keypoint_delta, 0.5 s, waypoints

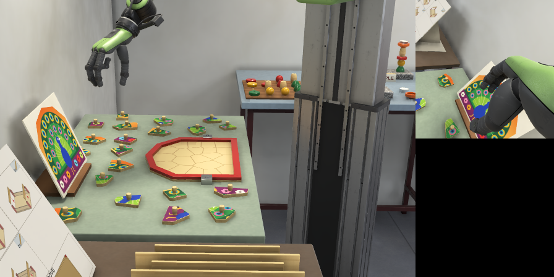R -251 349 1411, -3 99 -16, -76 -13 -64, 58, tips 15 9 124, 24 81 126, 6 84 125, -10 40 66. Base. Camera 1404, 0 34 94, 100 -1 0

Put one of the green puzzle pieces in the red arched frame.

R515535556465487412471485506t500511500i500491500m500488500r500500501 B500500500
